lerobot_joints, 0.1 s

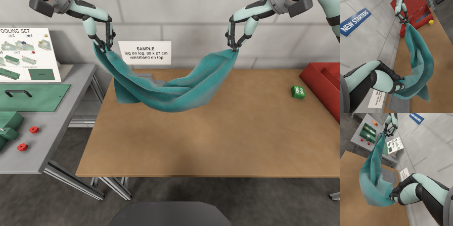R joints 70 55 -24 100 124 -112 41, 484 -172 1261, 0 0 -100, 64 77 0, 0, tips 12 37 104, 17 37 103, 3 44 105. L joints 85 70 -51 102 126 -86 30, 482 169 1262, 0 0 -100, -65 76 0, 0, tips 13 -31 105, 18 -42 105, 3 -42 103. Torso joints 341. Base. Head 0 49. Camera 92 0 1466, 63 0 -78, 0 -100 0
{"right_j1.pos": 70.0, "right_j2.pos": 55.3, "right_j3.pos": -24.3, "right_j4.pos": 99.9, "right_j5.pos": 123.8, "right_j6.pos": -112.0, "right_j7.pos": 40.9, "right_grip.pos": 0, "right_thumb_x.pos": 11.5, "right_thumb_y.pos": 37.4, "right_thumb_z.pos": 103.6, "right_index_x.pos": 17.3, "right_index_y.pos": 37.0, "right_index_z.pos": 102.9, "right_middle_x.pos": 3.4, "right_middle_y.pos": 44.1, "right_middle_z.pos": 104.8, "left_j1.pos": 84.8, "left_j2.pos": 69.8, "left_j3.pos": -51.0, "left_j4.pos": 101.7, "left_j5.pos": 126.5, "left_j6.pos": -86.4, "left_j7.pos": 29.8, "left_grip.pos": 0, "left_thumb_x.pos": 13.4, "left_thumb_y.pos": -31.3, "left_thumb_z.pos": 105.1, "left_index_x.pos": 18.2, "left_index_y.pos": -41.7, "left_index_z.pos": 105.4, "left_middle_x.pos": 3.0, "left_middle_y.pos": -42.1, "left_middle_z.pos": 103.4, "t1.pos": 341.5, "forward.pos": 0.0, "left.pos": 0.0, "turn_left.pos": 0.0, "pan.pos": 0.1, "tilt.pos": 48.6}

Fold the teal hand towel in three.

{"right_j1.pos": 70.0, "right_j2.pos": 55.3, "right_j3.pos": -24.3, "right_j4.pos": 99.9, "right_j5.pos": 123.8, "right_j6.pos": -112.0, "right_j7.pos": 40.9, "right_grip.pos": 0, "right_thumb_x.pos": 19.4, "right_thumb_y.pos": 72.6, "right_thumb_z.pos": 79.3, "right_index_x.pos": 15.4, "right_index_y.pos": 18.6, "right_index_z.pos": 90.6, "right_middle_x.pos": 4.5, "right_middle_y.pos": 30.3, "right_middle_z.pos": 97.3, "left_j1.pos": 84.8, "left_j2.pos": 69.8, "left_j3.pos": -51.0, "left_j4.pos": 101.7, "left_j5.pos": 126.5, "left_j6.pos": -86.4, "left_j7.pos": 29.8, "left_grip.pos": 0, "left_thumb_x.pos": 19.0, "left_thumb_y.pos": -72.0, "left_thumb_z.pos": 78.9, "left_index_x.pos": 14.0, "left_index_y.pos": -13.9, "left_index_z.pos": 87.9, "left_middle_x.pos": 4.4, "left_middle_y.pos": -32.1, "left_middle_z.pos": 97.4, "t1.pos": 341.5, "forward.pos": 0.0, "left.pos": 0.2, "turn_left.pos": 0.0, "pan.pos": 0.2, "tilt.pos": 48.5}
